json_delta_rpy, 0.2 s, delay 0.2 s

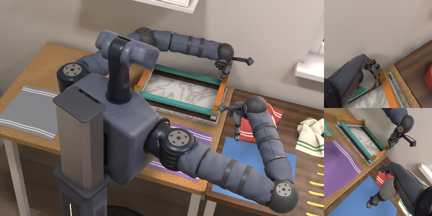R 405 -245 932, 0 0 -100, 74 67 0, 96, tips 15 -12 123, 21 106 124, 4 106 125, -13 107 122, -28 104 102. L 682 -29 871, 0 0 -100, -92 -39 0, 8, tips 7 -31 124, 22 -63 126, 7 -45 70, -10 -41 62, -22 -41 56. Base. Camera -755 -732 2144, 59 42 -69, 63 -77 8

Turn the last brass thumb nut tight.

{"left": {"grip": 0.00, "thumb": {"thumb_x": -10.6, "thumb_y": 15.5, "thumb_z": 4.2}, "index": {"index_x": 8.3, "index_y": -14.9, "index_z": 6.1}}}
